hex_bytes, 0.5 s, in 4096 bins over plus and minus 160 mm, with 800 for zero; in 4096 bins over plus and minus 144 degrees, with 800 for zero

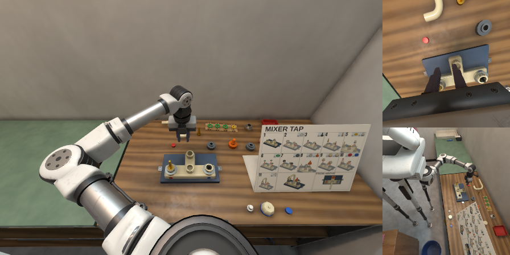R -36 503 435, 0 100 0, 100 0 0, 28. Base. Head 11 45. Camera 1446, 0 70 71, 100 0 0

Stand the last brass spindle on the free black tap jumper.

D3BAB6956800800800BDE800800800800800
